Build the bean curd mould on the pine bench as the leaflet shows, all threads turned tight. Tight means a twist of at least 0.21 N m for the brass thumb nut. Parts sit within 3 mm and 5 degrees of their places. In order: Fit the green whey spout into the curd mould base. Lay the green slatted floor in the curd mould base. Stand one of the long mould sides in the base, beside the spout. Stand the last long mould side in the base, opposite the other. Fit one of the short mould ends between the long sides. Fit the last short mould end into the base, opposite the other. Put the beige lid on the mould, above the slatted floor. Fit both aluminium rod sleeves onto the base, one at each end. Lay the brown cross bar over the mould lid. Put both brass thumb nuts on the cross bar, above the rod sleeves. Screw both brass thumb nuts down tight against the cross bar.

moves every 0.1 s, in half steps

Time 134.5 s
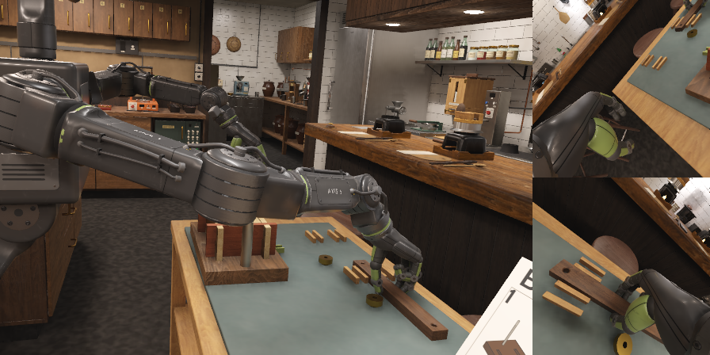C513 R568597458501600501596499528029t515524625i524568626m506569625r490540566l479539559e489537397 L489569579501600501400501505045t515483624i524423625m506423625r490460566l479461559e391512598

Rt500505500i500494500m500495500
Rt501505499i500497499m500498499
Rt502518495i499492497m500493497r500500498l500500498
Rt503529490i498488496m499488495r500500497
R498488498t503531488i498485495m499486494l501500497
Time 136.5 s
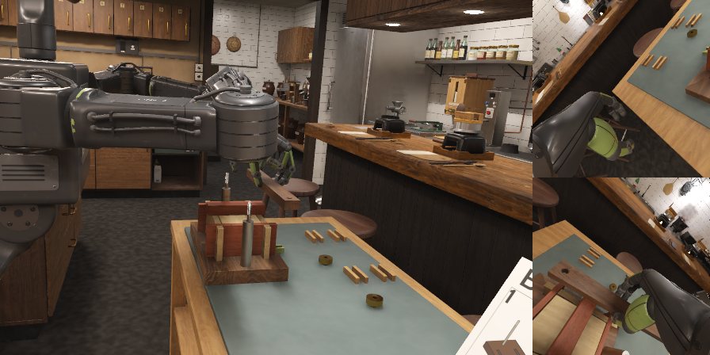C513 R501554492501600500596499528024t515527624i524566626m506566625r490543556l478542551e492518407 L489569579501600501400501505045t515483624i524423625m506423625r490460566l479461559e391512598

R404454548500502500500e498442579
R417476542e492434570
R441500528e491452547
R470520510
R492520499500500502500
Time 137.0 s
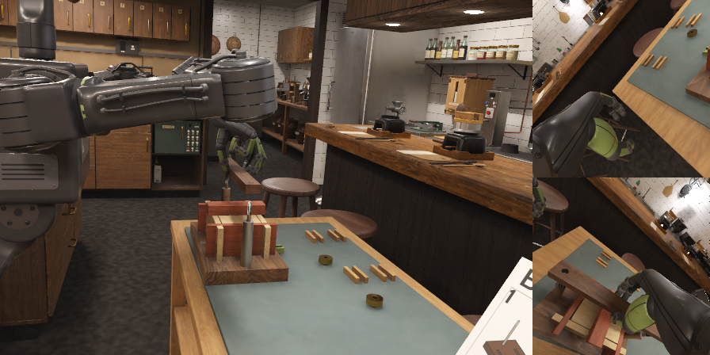C513 R485553500501600499596499527024t515527624i524566626m506566625r490543556l478542551e491506421 L489569579501600501400501505045t515483624i524423625m506423625r490460566l479461559e391512598

R501510496
R500500498
hold
hold
hold
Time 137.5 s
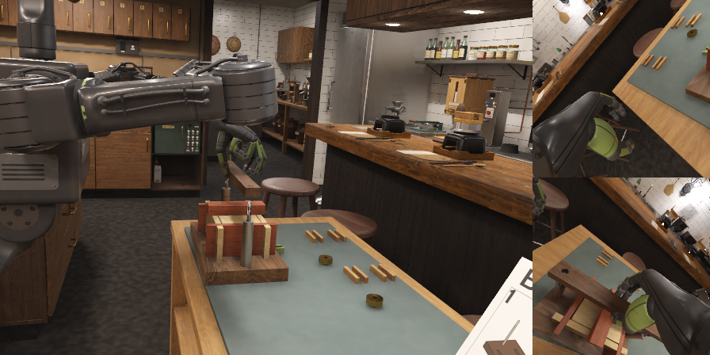C513 R485554500501600499596499527024t515527624i524566626m506566625r490543556l478542551e492507422 L489569579501600501400501505045t515483624i524423625m506423625r490460566l479461559e391512598

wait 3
R501498496
hold
R499498496
hold
hold
R500504498502502500500
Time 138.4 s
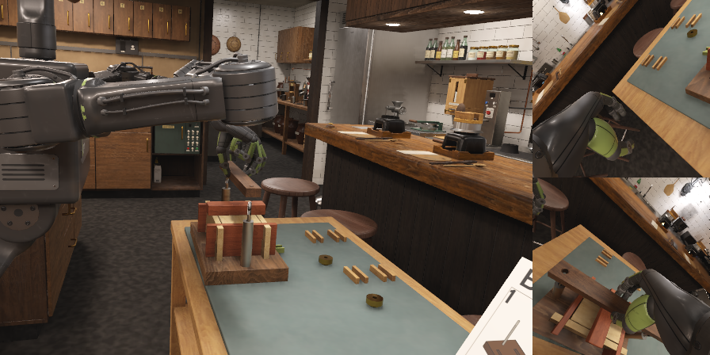C513 R486554499501600499596499527024t515527624i524566626m506566625r490543556l478542551e492507421 L489569579501600501400501505045t515483624i524423625m506423625r490460566l479461559e391512598

R500512498502504500500
R498512498
R498508498
R498508498
R498508498
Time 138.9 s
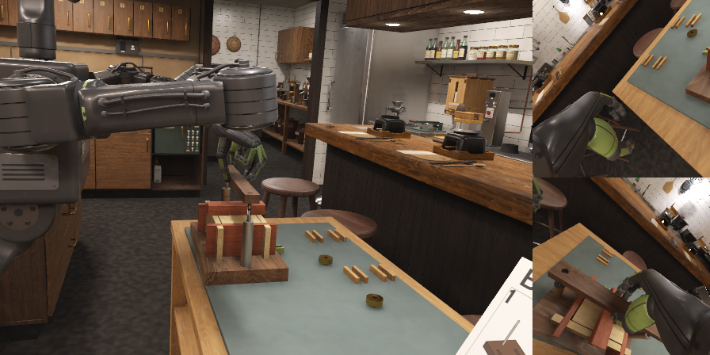C513 R486557500501600500597500525024t515527624i524566626m506566625r490543556l478542551e492510421 L489569579501600501400501505045t515483624i524423625m506423625r490460566l479461559e391512598

hold
hold
hold
R498506498t505530489i497483494
R498514498
R499522496
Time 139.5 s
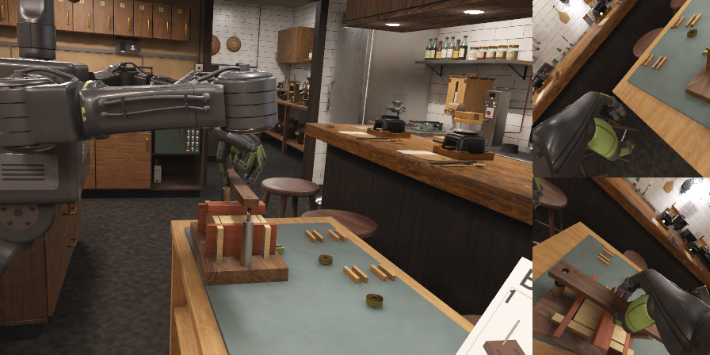C513 R486560500501600500597500525024t515527624i524566626m506566625r490543556l478542551e492511422 L489569579501600501400501505045t515483624i524423625m506423625r490460566l479461559e391512598

R499526496
R498526498
R498522498
R498514498
R498508498
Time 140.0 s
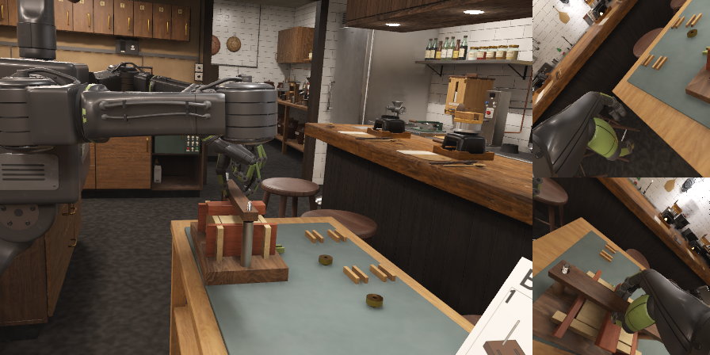C513 R486566500501600500597500525024t515527624i524566625m506566625r490543556l478542551e492515422 L489569579501600501400501505045t515483624i524423625m506423625r490460566l479461559e391512598

hold
R498500498
hold
hold
hold
Rt503524492i498487496m500489496 L507500483t500499500
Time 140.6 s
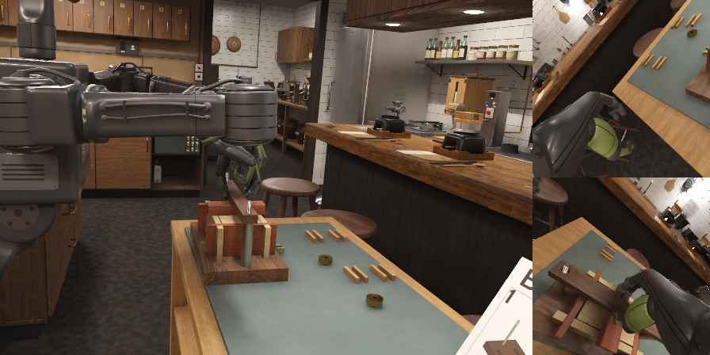C513 R486567500501600500597499525024t515527624i524566625m506566625r490543556l478542551e492515422 L489569578501600501400501505045t515483624i524423625m506423625r490460566l479461559e391512598

R499496496t501508498i499496499m500496499 L517504464500496500500i500501500
R499482496t500499500i500501500m500501500 L534508436500490500500
R503462492t500497500i500503500m500503500 L545512414500486500500e578484481
R521440481502496500500t500496500i500505500m500505500 L553514399500484500500e593480471
R544434464502490500500t500490500i500511500m500511500r500498504l500499504 L558514395500482500500
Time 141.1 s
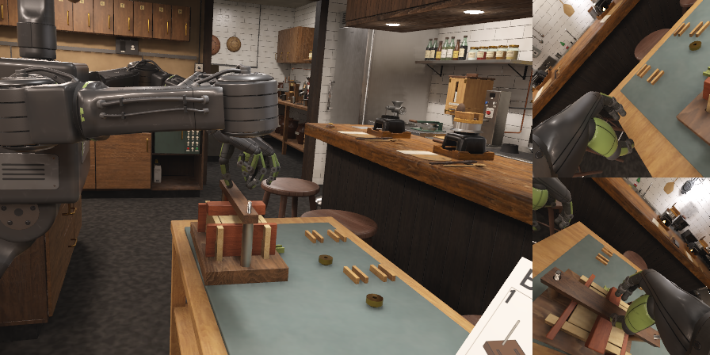C513 R489558497501600501596499527032t515523624i524570626m507570626r490543556l478542551e492512419 L501572559500600500400500494044t515482624i524424625m506423625r490460566l479461559e407509594

R567466443500482500500t500492500i500508500m500508500l500499503e496484406 L558516395500480500500
R588502428500476500500t500496500m500504500r500498507l501498506 L558516395500480500500
R594524423500470500500r500500504l500500503 L556516395500478500500
R596530423500468500500r500500504l500500503 L556514395500478500500e601504422
R596532425500466500500r500500502l500500502 L558516395500478498500e596506411
